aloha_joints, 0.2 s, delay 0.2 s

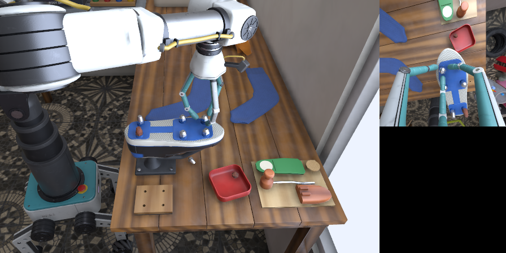R joints -45 128 46 93 -67 79 -9, 553 -289 173, 0 0 -100, -78 -63 0, 31, tips 0 -22 199, 19 11 199, -19 11 200. Torso joints 274. Base. Camera 386 -862 710, 16 70 -70, 98 -20 1
[-0.788, 2.234, 0.808, 1.623, -1.177, 1.371, -0.160, 0.18, 0.000, -0.022, 0.199, 0.019, 0.011, 0.199, -0.019, 0.011, 0.200, 0.274, 0.000, 0.000, 0.000]

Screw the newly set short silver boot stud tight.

[-0.845, 2.207, 0.897, 1.621, -1.221, 1.412, -1.157, 0.18, 0.000, -0.022, 0.199, 0.020, 0.011, 0.200, -0.020, 0.011, 0.199, 0.275, 0.000, 0.000, 0.000]
